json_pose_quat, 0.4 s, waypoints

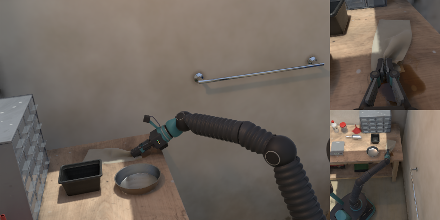R 775 56 899, 70 54 -48, 61 -79 0, 3. Camera -81 1003 1584, 55 -75 -38, -83 -56 -9
{"arm": {"position": [0.775, 0.056, 0.899], "rotation": [0.165, -0.813, -0.278, -0.484], "gripper": 0.003}}

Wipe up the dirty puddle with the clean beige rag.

{"arm": {"position": [0.797, 0.015, 0.897], "rotation": [0.167, -0.816, -0.278, -0.478], "gripper": 0.001}}
